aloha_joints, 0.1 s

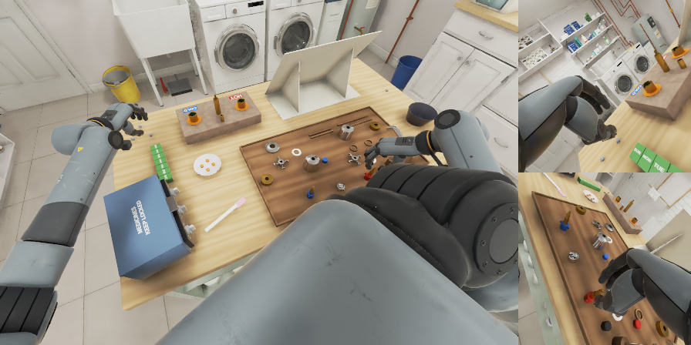R joints -50 26 55 115 89 -79 -60, 152 -581 86, 1 0 -100, 95 31 1, 22, tips 17 27 123, 25 66 125, 6 66 124, -13 40 67. L joints 51 14 -42 65 48 -29 -5, 744 -79 148, 33 -33 -88, -62 63 -47, 32, tips 17 -23 124, 26 -71 125, 6 -71 124, -15 -71 121. Torso joints 772. Base. Head -40 57. Camera 104 -46 634, 42 -36 -83, -65 -76 0
[0.881, 0.246, -0.737, 1.132, 0.832, -0.512, -0.082, 0.33, 0.017, -0.023, 0.124, 0.026, -0.071, 0.125, 0.006, -0.071, 0.124, -0.015, -0.071, 0.121, -0.873, 0.457, 0.964, 2.009, 1.545, -1.383, -1.051, 0.23, 0.017, 0.027, 0.123, 0.025, 0.066, 0.125, 0.006, 0.066, 0.124, -0.013, 0.040, 0.067, 0.772, 0.000, 0.000, 0.000, -0.703, 0.987]

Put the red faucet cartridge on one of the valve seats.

[0.881, 0.246, -0.737, 1.132, 0.831, -0.512, -0.081, 0.33, 0.017, -0.022, 0.124, 0.026, -0.071, 0.125, 0.006, -0.070, 0.125, -0.015, -0.071, 0.121, -0.855, 0.448, 0.928, 1.977, 1.518, -1.358, -1.080, 0.24, 0.017, 0.027, 0.123, 0.025, 0.066, 0.125, 0.006, 0.066, 0.125, -0.013, 0.040, 0.067, 0.772, 0.000, 0.000, 0.000, -0.703, 0.987]
